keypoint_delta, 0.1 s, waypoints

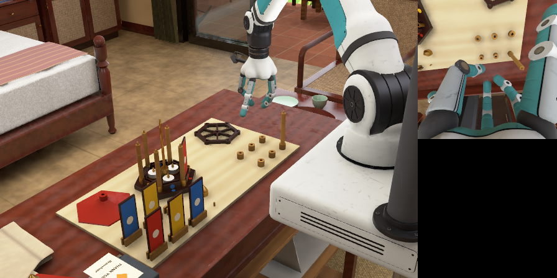R 127 663 1417, 0 100 0, 99 0 -16, 26, tips 0 -21 146, 112 -37 129, 12 17 147, -13 17 146, -112 -36 130. Base. Camera 875, -2 49 87, 100 4 0

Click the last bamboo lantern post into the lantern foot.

R543510530497501505505501498t500500500i500500501m501501500r500500500l498499498 B501501500
